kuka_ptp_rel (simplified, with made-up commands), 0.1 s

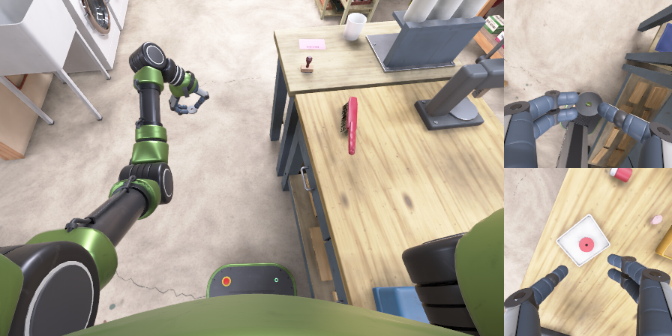R joints 82 55 48 21 -71 146, 218 -936 1067, -2 3 -100, -66 75 3, 57, tips 0 -38 145, 12 36 147, -12 36 146. L joints 5 36 74 39 -97 113, 686 199 1009, 0 0 -100, 31 -95 0, 24, tips 0 21 128, 12 -20 131, -12 -21 130. Torso joints 693. Base. Camera 98 -5 1679, 46 -1 -89, -2 -100 0

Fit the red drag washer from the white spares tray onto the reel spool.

R: PTP_REL {A1 0.00, A2 -0.23, A3 0.57, A4 -0.04, A5 -0.32, A6 0.12}
R: GRIP(57.7)
L: PTP_REL {A1 0.00, A2 0.04, A3 0.07, A4 0.01, A5 -0.09, A6 0.08}
L: GRIP(9.1)
SET_torso({t1 -8.6})
